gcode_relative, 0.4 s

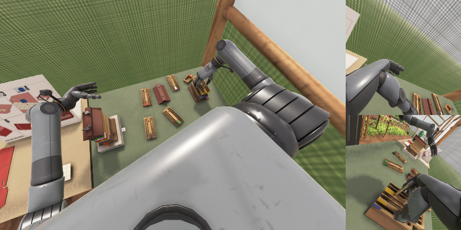R 392 -459 108, 0 0 -100, 23 97 0, 53, tips 17 11 124, 27 81 125, 6 81 125, -13 42 57. L 616 88 211, -9 -91 -40, -97 -2 25, 96, tips 17 13 122, 29 -106 123, 6 -107 125, -18 -107 121. Base. Camera 100 -34 692, 35 -24 -91, -57 -83 0

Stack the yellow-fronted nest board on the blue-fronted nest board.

T1 G91 G1 X-0.5 Y0.2 Z-27.3 A0.0 B0.0 C0.0 S39.5
T1 M100 (thumb) -1.1 -12.7 1.1
T1 M100 (index) 0.0 5.8 0.3
T1 M100 (middle) 0.0 6.9 1.4
T1 M100 (ring) -0.2 1.3 -0.5
